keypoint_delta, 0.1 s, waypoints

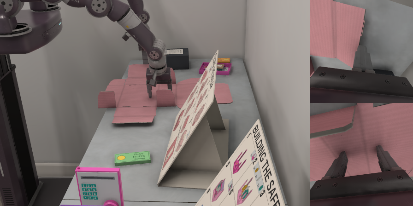R -14 648 1494, 2 95 31, -100 0 6, 71. L -77 610 1804, 1 100 1, 6 -1 100, 0. Base. Camera 666, -2 42 91, 100 5 0

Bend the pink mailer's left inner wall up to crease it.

R500507500496499501505499502 L501481488497500496497499496 B499499500
